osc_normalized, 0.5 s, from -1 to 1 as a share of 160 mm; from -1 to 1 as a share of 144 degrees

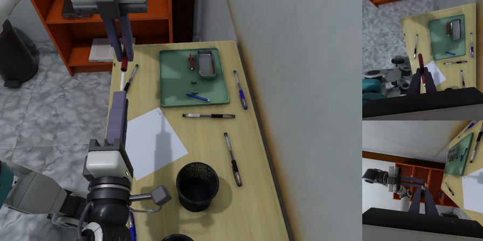R 363 268 194, -26 97 0, 0 0 -100, 12. L 329 393 198, 0 0 -100, 97 26 0, 12. Base. Camera 546 2 600, -12 52 -85, 97 22 0

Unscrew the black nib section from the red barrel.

[0.015, -0.057, 0.003, 0.000, 0.000, 0.000, 0.87, 0.137, 0.282, -0.220, 0.000, 0.000, 0.003, 1.00, 0.000, 0.000, 0.000]
